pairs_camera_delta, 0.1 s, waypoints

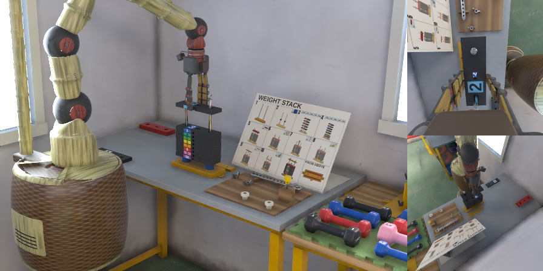R -27 -120 2282, 0 95 31, -66 23 -72, 55. Base. Camera 1562, 1 -95 -30

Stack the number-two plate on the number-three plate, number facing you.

position x=+0 y=+43 z=+14 rotation rx=+0.4 ry=+0.5 rz=-0.2 grip=-10 | base forward=+0 left=+0 turn_left=+0.0
